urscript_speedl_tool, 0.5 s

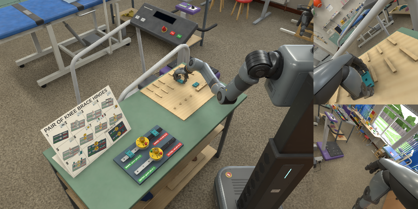R 821 667 1303, 1 100 0, 34 0 94, 96, tips 17 -13 122, 29 106 123, 6 107 125, -18 107 121. L 175 1108 1390, -1 100 1, 80 1 -60, 43, tips 16 -16 124, 26 -76 125, 6 -76 125, -13 -41 57. Base. Camera 1142, 0 70 72, 100 0 0

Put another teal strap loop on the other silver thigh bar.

speedl(in_tool([0.000, 0.000, 0.000, 0.00, 0.00, 0.00]), a=5) # right
rq_move(0) # right
set_thumb([0.000, 0.000, 0.000]) # right
set_index([0.000, 0.000, 0.000]) # right
set_middle([0.000, 0.000, 0.000]) # right
set_ring([0.000, 0.000, 0.000]) # right
speedl(in_tool([-0.130, 0.039, -0.148, -0.02, 0.00, 0.02]), a=5) # left
rq_move(179) # left
set_thumb([0.000, 0.000, 0.000]) # left
set_index([0.000, 0.000, 0.000]) # left
set_middle([0.000, 0.000, 0.000]) # left
set_ring([0.000, 0.000, 0.000]) # left
set_base([0.000, 0.000, 0.000])
